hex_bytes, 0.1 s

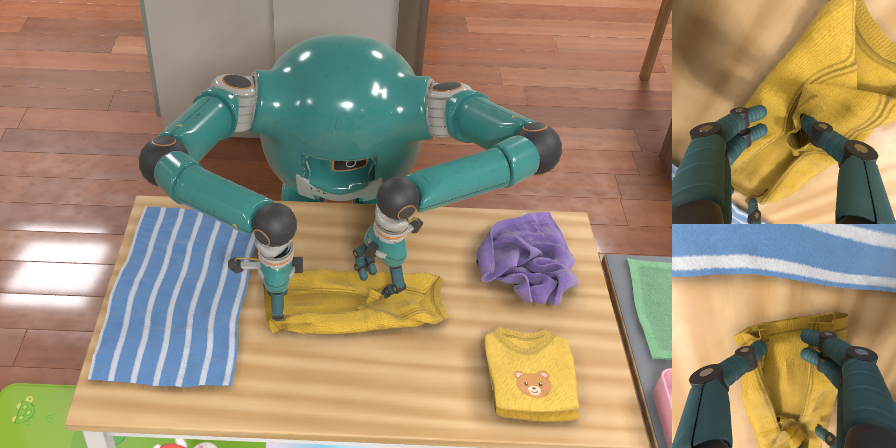R -85 1181 1058, -2 99 17, -7 -17 98, 37, tips 0 -28 145, 12 26 146, -12 26 146. L 101 1175 1107, -9 99 11, 61 15 -78, 37, tips 0 28 145, 12 -27 146, -12 -26 146. Base. Camera 1993, 1 68 73, 100 -2 0

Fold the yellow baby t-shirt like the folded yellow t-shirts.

7FF84881A800800800B608008008008008008008008008007FD7BA803800800800B5A800800800800800800800800800800800800
